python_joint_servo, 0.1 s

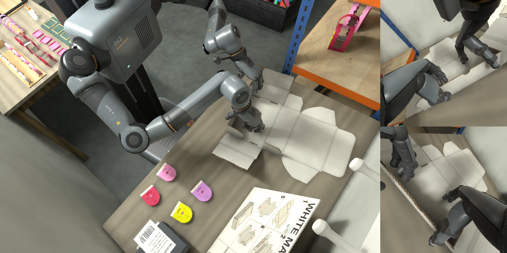R joints 51 24 -51 94 45 -92 45, 558 9 40, -35 -12 -93, 88 29 -37, 96, tips 17 -13 121, 29 104 124, 6 108 123, -13 40 67. L joints 20 54 -38 133 27 -78 68, 508 133 71, 1 -18 -98, -100 -4 0, 26, tips 17 -26 124, 25 -68 125, 6 -68 124, -14 -68 121. Torso joints 551. Base. Camera 741 -409 869, -37 32 -87, 82 55 -15
right.servo_j([0.898, 0.418, -0.892, 1.636, 0.789, -1.612, 0.787])
right.gripper.move(0.096)
right.move_thumb(0.017, -0.013, 0.121)
right.move_index(0.029, 0.104, 0.124)
right.move_middle(0.006, 0.108, 0.123)
right.move_ring(-0.013, 0.040, 0.067)
left.servo_j([0.353, 0.935, -0.660, 2.315, 0.465, -1.362, 1.193])
left.gripper.move(0.026)
left.move_thumb(0.017, -0.026, 0.124)
left.move_index(0.025, -0.068, 0.125)
left.move_middle(0.006, -0.068, 0.124)
left.move_ring(-0.014, -0.068, 0.121)
torso.move(0.551)
base.move(0.000, 0.000, 0.000)

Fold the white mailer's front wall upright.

right.servo_j([0.904, 0.401, -0.896, 1.583, 0.817, -1.610, 0.766])
right.gripper.move(0.087)
right.move_thumb(0.015, -0.008, 0.122)
right.move_index(0.029, 0.106, 0.123)
right.move_middle(0.006, 0.107, 0.126)
left.servo_j([0.350, 0.931, -0.666, 2.298, 0.461, -1.348, 1.186])
left.gripper.move(0.025)
left.move_thumb(0.016, -0.026, 0.124)
left.move_index(0.025, -0.068, 0.124)
left.move_ring(-0.015, -0.068, 0.121)
